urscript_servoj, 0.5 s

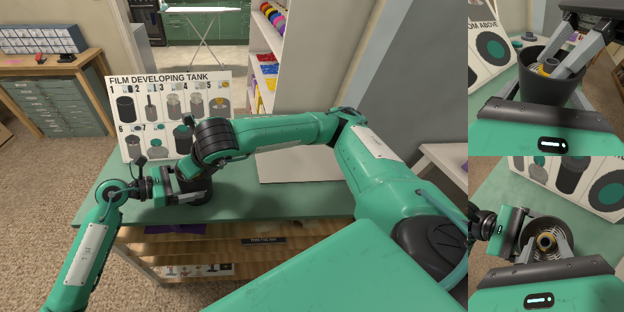R joints 74 39 -74 133 -126 91 66, 498 -84 951, 50 20 -85, 37 -93 0, 43. L joints 26 15 -35 108 -97 64 -46, 498 -82 905, -4 -97 -26, -100 4 -1, 98. Torso joints 574. Camera 128 -36 1367, 64 -30 -71, -43 -90 0
servoj([1.2838, 0.6769, -1.2843, 2.3222, -2.1958, 1.5839, 1.1589]) # right
rq_move(156) # right
servoj([0.4590, 0.2565, -0.6038, 1.8925, -1.6864, 1.1254, -0.8105]) # left
rq_move(28) # left
set_torso([0.574])

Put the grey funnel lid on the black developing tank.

servoj([1.3622, 0.7171, -1.2003, 2.3019, -2.0158, 1.6092, 1.0378]) # right
rq_move(146) # right
servoj([0.4583, 0.2560, -0.6044, 1.8917, -1.6875, 1.1250, -0.8112]) # left
rq_move(56) # left
